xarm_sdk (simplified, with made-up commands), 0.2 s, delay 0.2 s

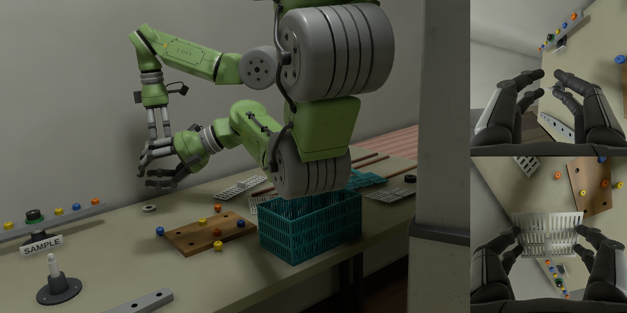R 605 -62 225, -1 1 -100, -69 72 1, 88, tips 18 -52 147, 18 52 147, -18 52 147, -18 -54 146. L 488 117 202, 81 43 -39, -17 -47 -87, 14, tips 18 15 147, 18 -14 146, -18 -15 147, -18 15 147. Base. Camera -169 735 488, 54 -79 -29, -84 -54 -9
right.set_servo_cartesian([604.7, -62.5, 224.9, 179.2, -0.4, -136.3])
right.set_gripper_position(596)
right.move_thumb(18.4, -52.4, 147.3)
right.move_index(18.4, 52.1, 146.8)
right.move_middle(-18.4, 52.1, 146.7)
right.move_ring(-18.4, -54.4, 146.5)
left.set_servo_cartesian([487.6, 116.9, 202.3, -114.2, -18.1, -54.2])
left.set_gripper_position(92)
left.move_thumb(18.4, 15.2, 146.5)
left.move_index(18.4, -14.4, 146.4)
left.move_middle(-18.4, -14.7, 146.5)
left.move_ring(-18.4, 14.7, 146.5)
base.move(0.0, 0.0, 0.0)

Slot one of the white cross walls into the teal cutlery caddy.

right.set_servo_cartesian([564.5, -8.0, 224.9, 179.6, -0.4, -156.8])
right.set_gripper_position(497)
right.move_thumb(18.4, -44.6, 147.6)
right.move_index(18.4, 37.4, 147.3)
right.move_middle(-18.4, 37.4, 147.3)
right.move_ring(-18.4, -35.5, 146.4)
left.set_servo_cartesian([463.8, 89.8, 205.1, -98.6, -10.3, -75.2])
left.set_gripper_position(91)
left.move_index(18.4, -14.6, 147.2)
left.move_middle(-18.4, -14.6, 147.2)
left.move_ring(-18.4, 14.6, 147.2)
